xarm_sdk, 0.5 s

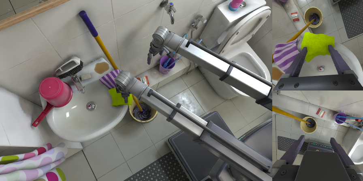R 731 188 896, 0 0 -100, 17 -98 0, 80. L 626 442 895, 0 0 -100, -93 36 0, 66. Camera 356 555 1930, 24 -16 -96, -50 -86 2
right.set_servo_cartesian([731.2, 188.3, 895.6, -179.9, -0.1, 10.0])
right.set_gripper_position(850)
left.set_servo_cartesian([626.0, 442.4, 895.5, 180.0, 0.2, -111.2])
left.set_gripper_position(696)

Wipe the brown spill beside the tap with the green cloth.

right.set_servo_cartesian([731.1, 188.6, 894.8, -179.9, -0.1, 10.0])
left.set_servo_cartesian([625.6, 442.6, 894.5, 180.0, 0.2, -111.2])
left.set_gripper_position(675)
